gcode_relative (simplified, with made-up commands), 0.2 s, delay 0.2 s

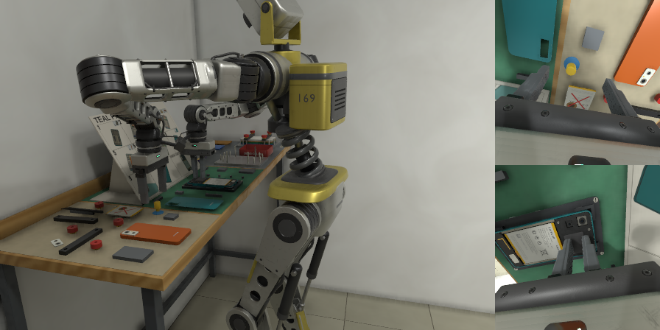R 362 -17 35, 0 1 -100, 98 21 0, 16. L 313 256 63, -1 0 -100, -22 98 1, 87. Base. Camera -411 991 410, 48 -84 -27, -87 -49 -3

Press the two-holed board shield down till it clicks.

T1 G91 G1 X0.1 Y-0.1 Z-8.5
